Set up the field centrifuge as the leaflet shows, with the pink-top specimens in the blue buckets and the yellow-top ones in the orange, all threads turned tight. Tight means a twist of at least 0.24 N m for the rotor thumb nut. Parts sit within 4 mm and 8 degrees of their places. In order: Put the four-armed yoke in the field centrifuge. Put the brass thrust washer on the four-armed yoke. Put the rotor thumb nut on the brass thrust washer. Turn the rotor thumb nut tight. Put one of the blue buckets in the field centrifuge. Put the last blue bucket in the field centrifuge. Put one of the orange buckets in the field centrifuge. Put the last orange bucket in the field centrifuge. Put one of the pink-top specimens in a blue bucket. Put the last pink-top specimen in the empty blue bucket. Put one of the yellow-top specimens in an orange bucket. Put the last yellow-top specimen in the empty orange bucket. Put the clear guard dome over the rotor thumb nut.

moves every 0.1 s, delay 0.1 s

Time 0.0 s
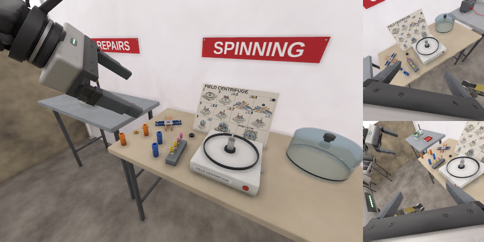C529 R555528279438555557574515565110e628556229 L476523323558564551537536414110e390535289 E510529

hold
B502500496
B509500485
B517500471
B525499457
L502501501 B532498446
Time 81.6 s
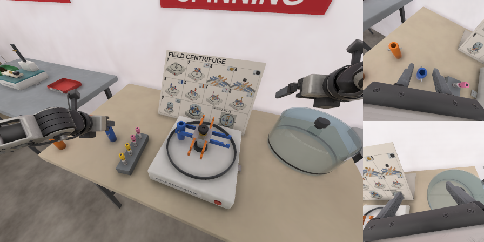C543 R591564346513570570598500482110e627547254 L428599351500571571600500500048e378545261 E499544

L500516501
L500509500
hold
hold
hold
L500500500500500499460
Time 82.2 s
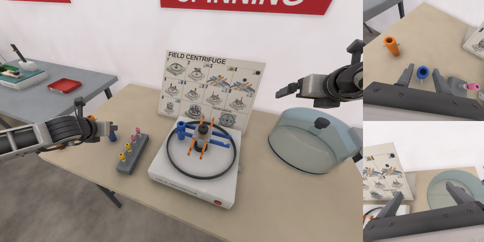C543 R591564346513570570598500482110e627547254 L428604352500571571600500500048e380548262 E499544

L500500500500500499460
L499500500500500500469
hold
L500495500
L500486500
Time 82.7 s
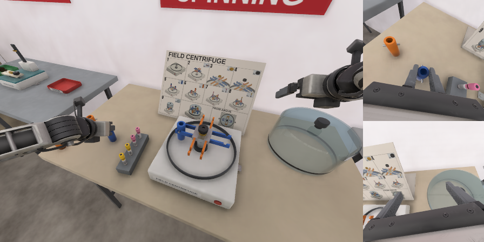C543 R591564346513570570598500482110e627547254 L428604352500571571600500500028e380548262 E499544

L501473500
L502460499
L506452499500501500500
L510450498e499484504
L516451496500502500500e501483508
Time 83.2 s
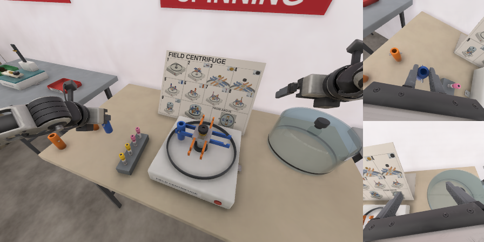C543 R591564346513570570598500482110e627547254 L429588351501571571600500499028e378543261 E499544

L523453495500503500500
L530458493500504500500
L537464492500505500500
L542471491500506500500
L546478489500507500500
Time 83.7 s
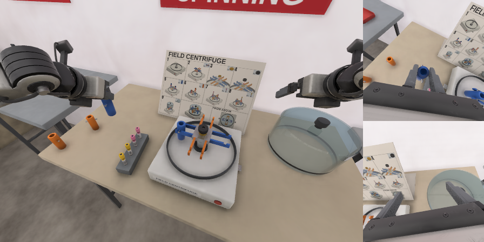C543 R591563346513570570598500482110e627547254 L445562347506571570600500492028e383535272 E499544

L549485488500507500500
L551491488500507500500e526494531
L552495488500507500500e527495530
L552498487500508500500e532497529
L552499487500508500500e533497527
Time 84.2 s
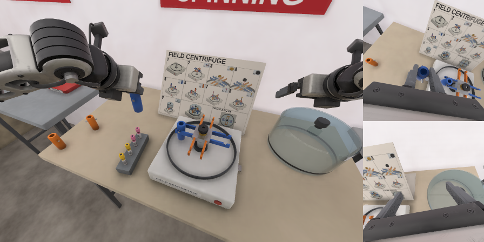C543 R591563346513570570598500482110e627547254 L470555342514571569598500480028e394533286 E499544

L552500488500508499500
L552501488500507499500
L552500487500507500500
L552499487501508500500
L552500487500508500500
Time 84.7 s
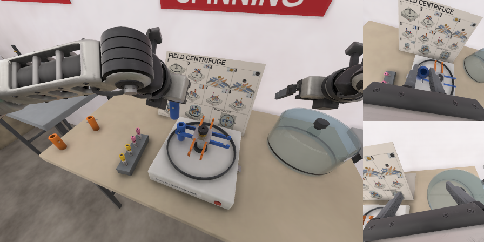C543 R591565346513571570598500482110e627547254 L499557335524571566594500466028e415533300 E499544

R500500500 L552500487500507500500
L552500486500507500500
L548505487500507499500e539497506
L542515489500507499500
L531523492500505500500
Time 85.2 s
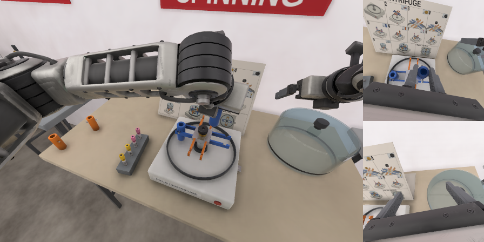C543 R591564346513570570598500482110e627547254 L527557328533571562588500453028e440531306 E499543

L516528496
L505523499
L501511500500501499500
hold
hold
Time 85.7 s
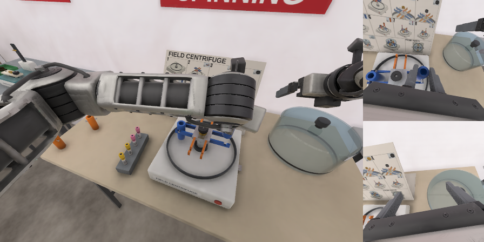C543 R591563346513570570598500482110e627547254 L536567326536571561586500449028e446536306 E499544

hold
L500510499501500500500
L500520499501500499500
L500527500501500499500
L500530500
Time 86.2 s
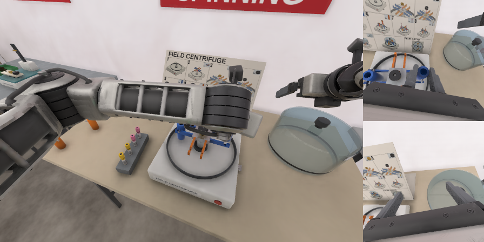C543 R591563346513570570598500482110e627547254 L536573325537570561586500449028e445541305 E499544

L500525500
L500517500
L500512500
L500510500
L499505500
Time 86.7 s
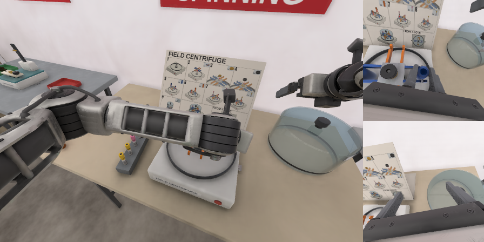C543 R591563346513570570598500482110e627547254 L536584325537570562586500449028e445546305 E499544

hold
L500501500
hold
hold
L500501500500500500520
hold
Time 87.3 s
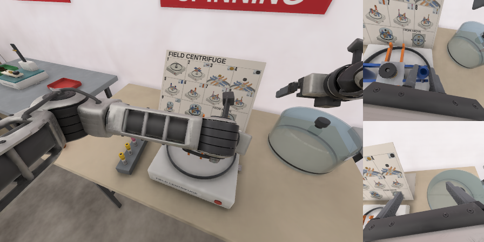C543 R591563346513570570598500482110e627547254 L536585325537569562586500449028e445546305 E499544

hold
hold
L500498500
L500491500
L498481501
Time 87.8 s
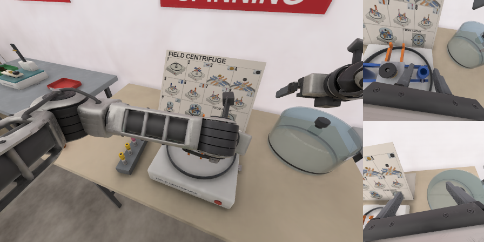C543 R591563346513570570598500482110e627547254 L536584325537570562586500449048e445546304 E499544

L487473504500498500500
L474472508500495500500
L461484512500493500500e468488499
L452497514499492500500
L449503515499492500500
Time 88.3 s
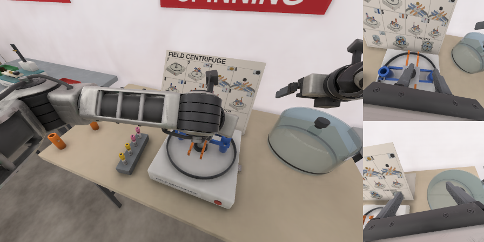C543 R591564346513570570598500482110e627547254 L520574330531570565590499457048e432540304 E499544

L449505515500491500500
L449504516500491501500
L449504515500491501500e459499484
L449505515500491500500e460498481
L449505515500492500500e463496479
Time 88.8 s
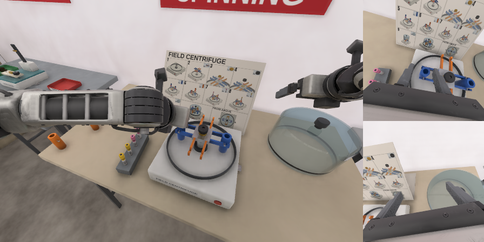C543 R591564346513570570598500482110e627547254 L494576337521570568596500471048e413541298 E499544

L449504515500492500500
L449504515500491500500
L449504515499491501500
L449504515499491501500
L449504515500491500500
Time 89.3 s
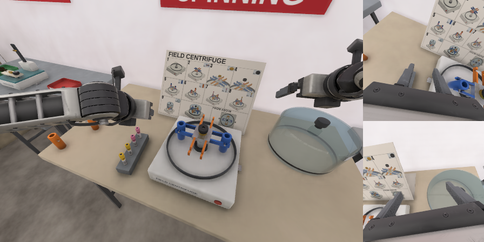C543 R591563346513570570598500482110e627547254 L463578346508571570599500489048e391540282 E499544

L448505515500491500500e478494475
L448504515500492500500
L449503514500492500500
L449505514500491500500
L449504515500491500500
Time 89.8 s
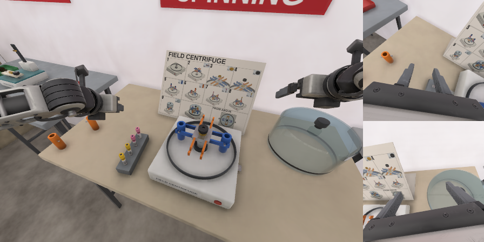C543 R591564346513570570598500482110e627547254 L437581353498571571600500503048e383538271 E499544

L449504515500491500500
L449504514500491501500
L450506513500492501500e494496489
L454509513500493500500
L467516509500494500500
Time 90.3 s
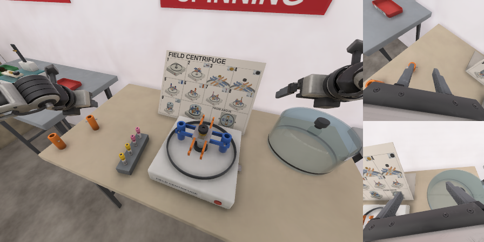C543 R591564346513570570598500482110e627547254 L409584361486571569598500519048e378537263 E499544

L484523504
L495516501
hold
hold
hold
hold
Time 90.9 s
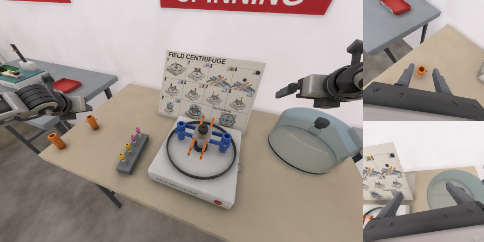C543 R591564346513570570598500482110e627547254 L403591363484571569597500523048e378539262 E499544

L498509507
L497519513
L498524512
L498523508
L499521504
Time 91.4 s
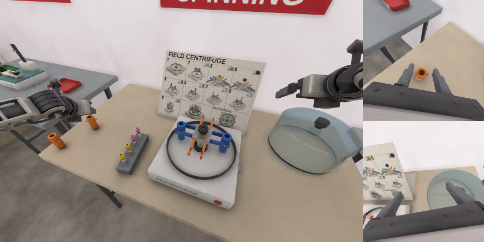C543 R591564346513570570598500482110e627547254 L402599367484571569597500523048e380542266 E499544

L500516501
L500508500
L500502500
hold
hold
L500500500500500500460
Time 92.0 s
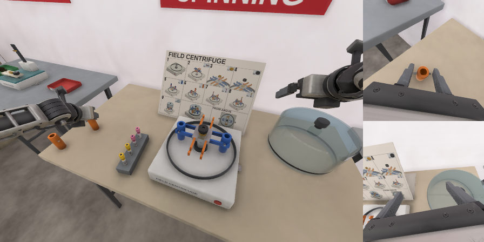C543 R591564346513570570598500482110e627547254 L401604368484571569597500523048e382545267 E499544

L500500500500500500460
L500500500500500500466
hold
L500498500
L500490500
L501480500
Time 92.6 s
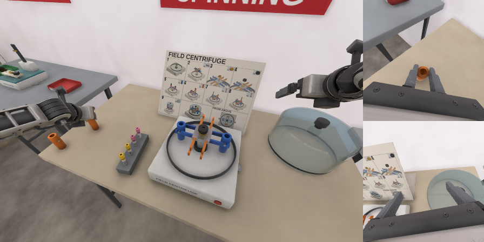C543 R591564346513570570598500482110e627547254 L401604368484571569597500523028e382545267 E499544

L504466498e496485498
L509455496500501500500
L518454491500504500500
L527459487500506500500
L535468483500507500500
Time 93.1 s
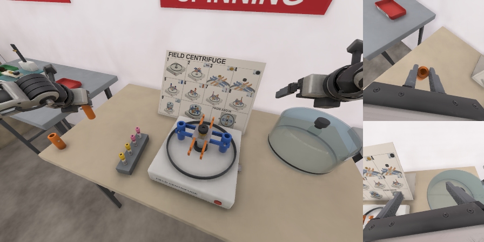C543 R591564346513570570598500482110e627547254 L407583365486571570598500519028e379538265 E499544

L543477480500508500500
L546486478500509500500
L548491478500510500500e503497506
L549494477500510500500e504495509
L549496477500510499500
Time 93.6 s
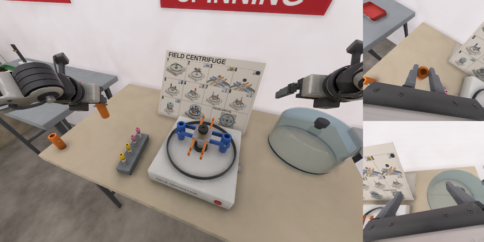C543 R591564346513570570598500482110e627547254 L432573354498570571600500503028e379535266 E499544

L549496477499510499500
L549495477499510500500
L549495476500510500500
L549495476500510500500
L549495476500510500500
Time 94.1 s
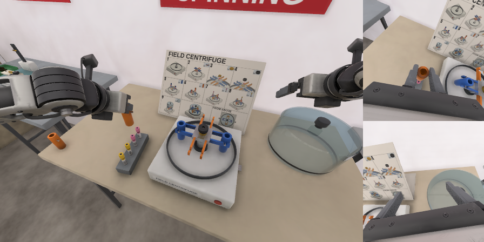C543 R591563346513570570598500482110e627547254 L462570339513571569598500482028e387535277 E499544

L549495476500510500500e524497527
L549495476500510500500e528497528
L549495476500510500500e530498528
L548495476500510499500e534498526
L548495476500509499500e538497526
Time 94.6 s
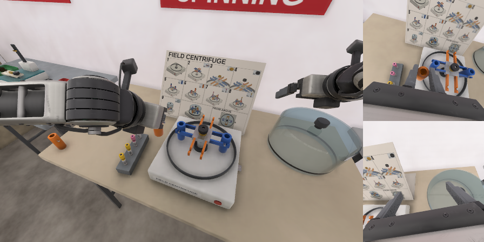C543 R591564346513570570598500482110e627547254 L486568327524571566594500465028e399535290 E499544

Re500503500 L549495476500510500500e542497524
L547496477500510500500e544497520
L538501481500508500500
L527508486500506500500
L514506493
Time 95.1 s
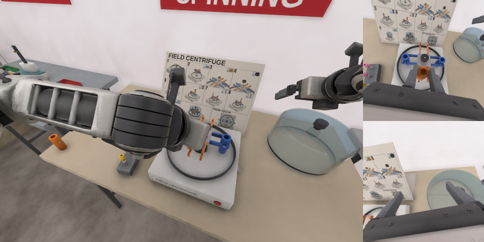C543 R591565346513571570598500482110e627547254 L510568316535571562587500450028e420534302 E499544

L504501498
hold
hold
L500506500500500502500
L500514500500500503500
L500525499
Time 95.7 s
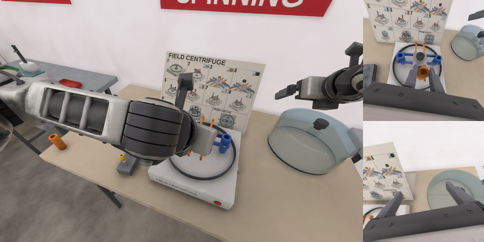C543 R591565346513570570598500482110e627547254 L512570314535571561586501449028e424536303 E499544

L500531499
L499528500
L499520500
L500514500
L500511500
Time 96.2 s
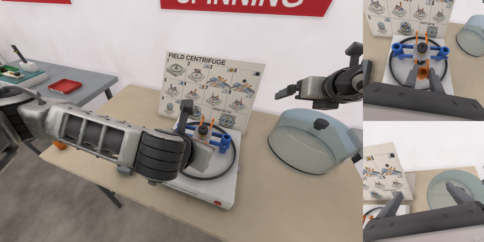C543 R591565346513570570598500482110e627547253 L512584314534571561586502449028e424544302 E499544

L500506500
hold
L500502500500500501500
hold
hold
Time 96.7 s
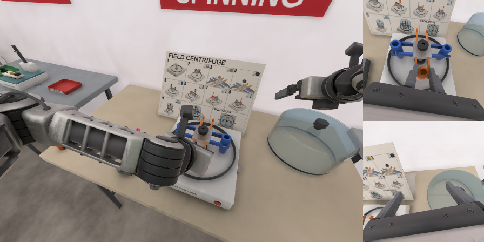C543 R591565346513570570598500482110e627547254 L512586314534571562586503449028e424546301 E499544

hold
hold
hold
hold
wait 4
L499502500499500501520
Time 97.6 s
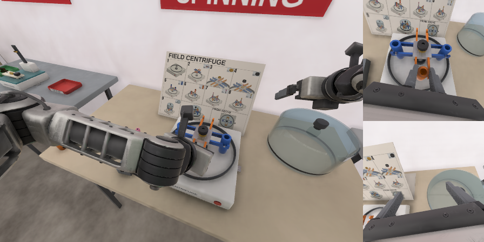C543 R591565346513570570598500482110e627547254 L512586314534571562586503449028e424546302 E499544

hold
L500500500500500500500
L500493499e500492502
L500484500
L490479505500499500500
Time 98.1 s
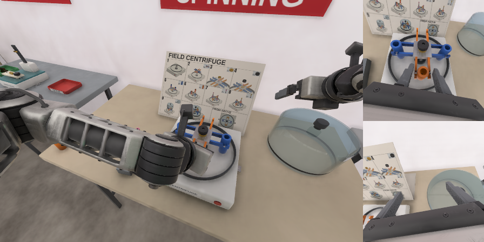C543 R591565346513570570598500482110e627547254 L512584314534571561586503449048e424544302 E499544

L473481512500497500500
L459487518500496500500
L453494521500496500500
L451499522500496500500e451493471
L450500522500495499500e454492467
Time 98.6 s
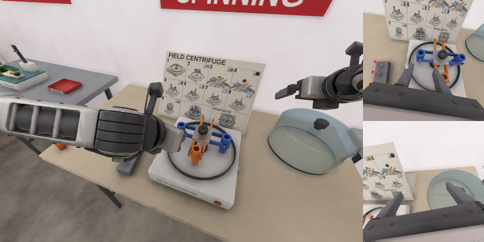C543 R591565346513570570598500482110e627547254 L494577322530571563589503454048e408539295 E499544

L450500521500495499500
L450500521500496500500
L450500520500495500500
L449500518500495500500
L448501516500495500500e477493463
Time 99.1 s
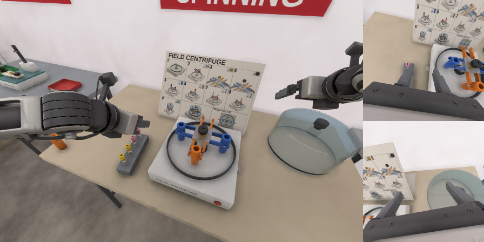C543 R591565346513570570598500482110e627547253 L466577334525571566593501462048e385536275 E499544

L447501514500495500500e480493463
L447500511500495500500e482493463
L447499509500495500500
L447500506500495500500
L446500504500495500500
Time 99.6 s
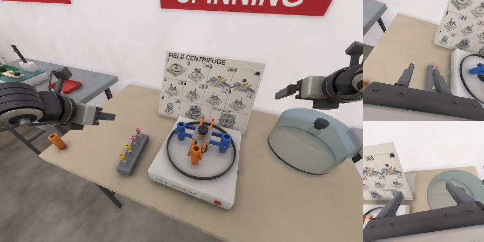C543 R591565346513570570598500482110e627547254 L436577340519571568596501471048e375532255 E499544

L445500501500495500500
L446500499500495500500
L446500497500495499500
L446500495500495499500
L446501495500495500500
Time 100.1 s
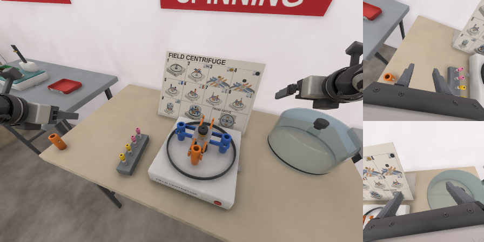C543 R591565346513570570598500482110e627547254 L406577339514571569598500480048e371531237 E499544

L447502495500495500500
L452510496500495500500
L459522496500496500500
L472530497
L487531499500499501500
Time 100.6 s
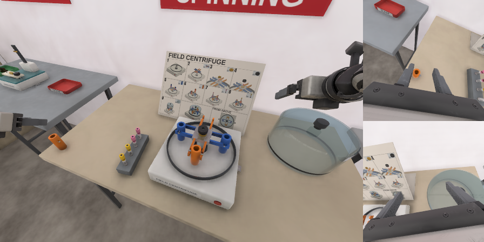C543 R591565346513570570598500482110e627547254 L380584337509571570599499488048e371530228 E499544

L497523500
L500510500
hold
hold
L501509506
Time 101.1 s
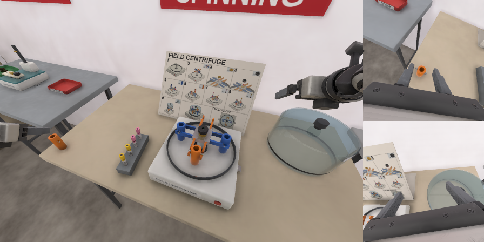C543 R591565346513570570598500482110e627547254 L379592337508571570599500489048e371531229 E499544

L502518512
L501524512
L500524509
L500521504
L500515501
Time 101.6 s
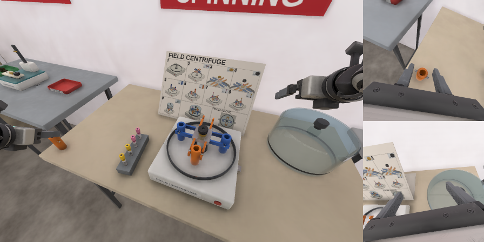C543 R591565346513570570598500482110e627547254 L379602342508571570599500489048e371533237 E499544

L500508500
hold
hold
hold
L500500500500500500460
L500500500500500500460
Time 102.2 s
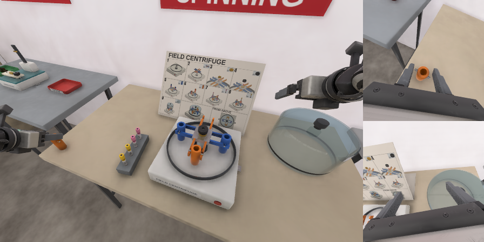C543 R591565346513570570598500482110e627547254 L379605342508571570599500489047e371534238 E499544

L500500500500500500466
hold
L500495500
L500485500
L501471500
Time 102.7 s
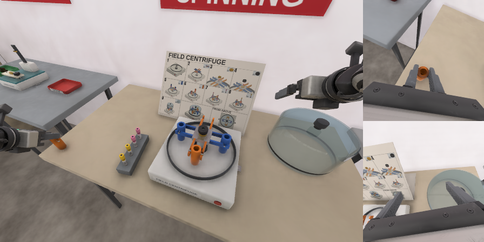C543 R591565346513570570598500482110e627547254 L379604342508571570599500489026e371534238 E499544

L504458500
L508451500
L514450501500499500500
L522453502
L531458502
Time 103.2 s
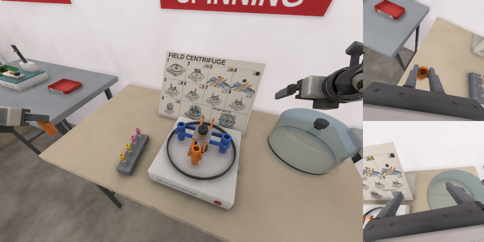C543 R591565346513570570598500482110e627547254 L384580342507571570599500490026e371531233 E499544

L539465502
L544473503500499499500
L549482503e502498521
Re501497499 L551489503500499500500e503496526
L552495503
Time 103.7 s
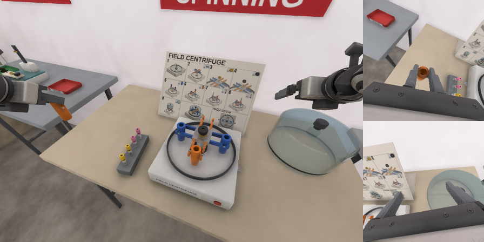C543 R591565346513570570598500482110e627547253 L410565343506571570600500491026e372530242 E499544

L553497503
L554500503500499500500
L553501503
L553500503500499499500e519497544
L553500502500499499500e522495544
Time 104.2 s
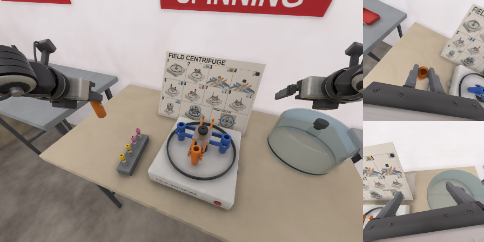C543 R591565346513570570598500482110e627547253 L437564345505571570600500493026e376530259 E499544

L553500502500499500500
L553500503500499500500
L553500503
L553500503500499500500e542495540
L553500503
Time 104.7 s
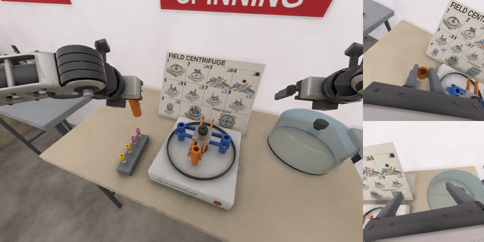C543 R591565346513570570598500482110e627547253 L466564347504571570600500495026e393529284 E499544

L553499503500499500500
L553499502
L553500502
L553500502501499500500
L553500502e554496514
